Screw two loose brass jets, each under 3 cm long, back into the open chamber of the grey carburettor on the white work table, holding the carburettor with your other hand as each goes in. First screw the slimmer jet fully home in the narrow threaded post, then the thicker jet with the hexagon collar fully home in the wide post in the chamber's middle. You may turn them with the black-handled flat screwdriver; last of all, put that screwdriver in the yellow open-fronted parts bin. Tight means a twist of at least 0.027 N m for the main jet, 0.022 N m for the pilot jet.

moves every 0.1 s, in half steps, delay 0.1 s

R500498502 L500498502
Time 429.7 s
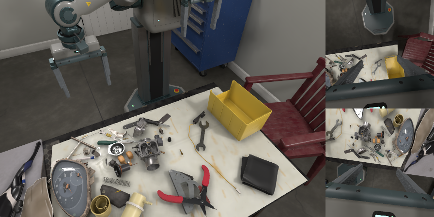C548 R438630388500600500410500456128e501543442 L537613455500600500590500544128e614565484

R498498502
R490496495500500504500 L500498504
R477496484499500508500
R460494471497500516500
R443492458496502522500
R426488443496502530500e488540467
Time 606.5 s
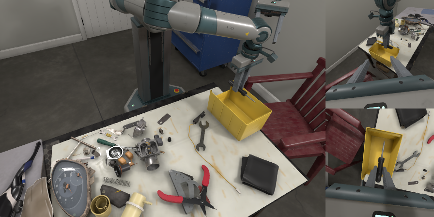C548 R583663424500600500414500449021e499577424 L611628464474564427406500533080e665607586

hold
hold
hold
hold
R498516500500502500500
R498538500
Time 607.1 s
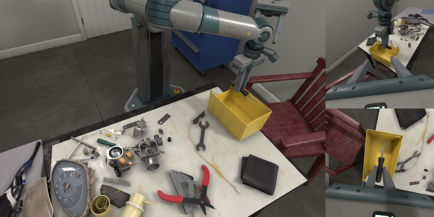C548 R584663424500600500414500449021e500577424 L611628464474564427406500533080e665606586

R496568500
R496588498
R496608500e514566497
R498616500500502498500e520572499
R498610502e518570501
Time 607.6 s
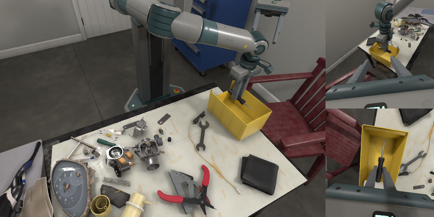C548 R584680423500600500413500450021e502589423 L611628464474564427406500533080e665607586

R498596502e518562503
R498574502e514554503
R496558500e512546503
R496544500e510538503
R496536500e512528505
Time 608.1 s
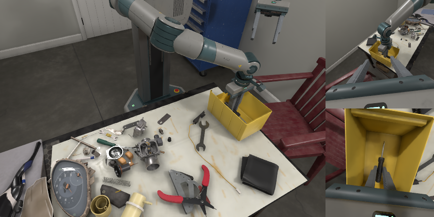C548 R584699423500600500413500451021e504600423 L611628464474564427406500533080e665606587

R498522502e508518503
Le500500496
hold
hold
R498498500
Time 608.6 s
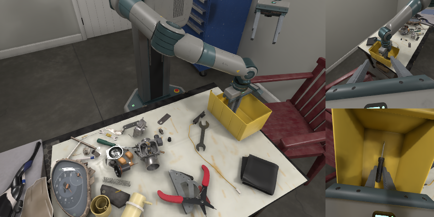C548 R584703423500600500413500451021e504601423 L611628464474564427406500533080e665606586

hold
hold
hold
R498498502
R498500502
R498504502
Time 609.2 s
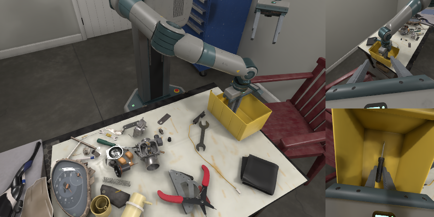C548 R584703423500600500413500451021e505601424 L611628464474564427406500533080e665606586

R498506502
R498506500
R498504500
R496504500
hold
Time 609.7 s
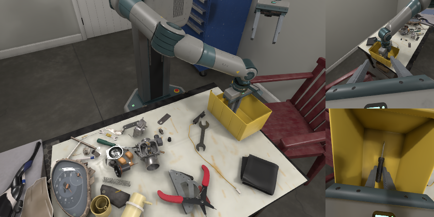C548 R584704423500600500413500451021e505602424 L611628464474564427406500533080e665606586

R498498502
hold
hold
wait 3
R496498500500500500517
hold
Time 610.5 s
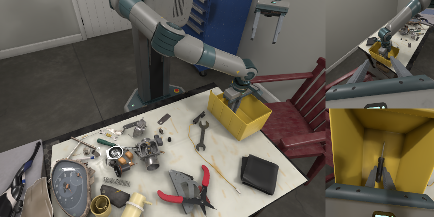C548 R584704423500600500413500451021e505602424 L611628464474564427406500533080e665606586

hold
R498498502
R498498502
hold
R498490502
R498474502
R498448500
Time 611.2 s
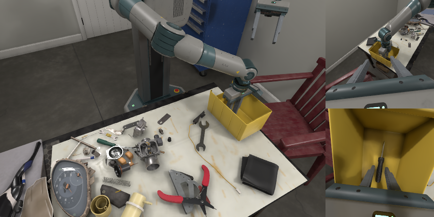C548 R584703424500600500413500451038e504602424 L611628464474564427406500533080e665606586

R498420500
R498396500e490442497
R498380502e492426501
R496372502
R496368502
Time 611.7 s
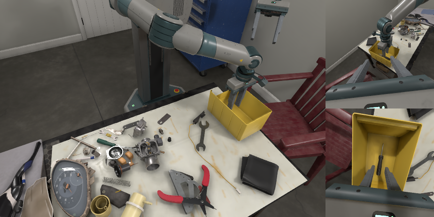C548 R584685423500600500413500451038e502588423 L611628464474564427406500533080e665606586

R498368502
R498378500e495436512
R496396502
R496418500
R496444502
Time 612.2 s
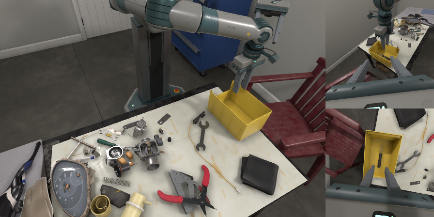C548 R584659423500600500413500451038e499574424 L611628464474564427406500533080e665606586

R498468500
hold
hold
hold
hold
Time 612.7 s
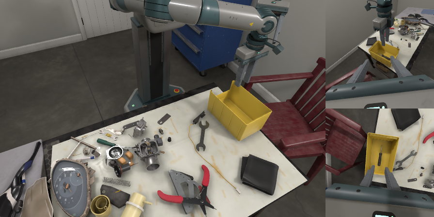C548 R584654423500600500413500451038e499573425 L611628464474564427406500533080e665606586

hold
hold
hold
hold
hold
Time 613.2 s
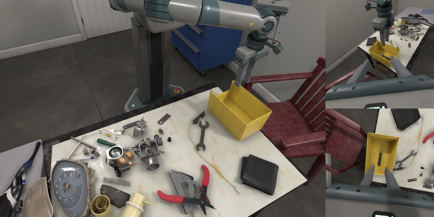C548 R584654423500600500413500451038e499573425 L611628464474564427406500533080e665606586

hold
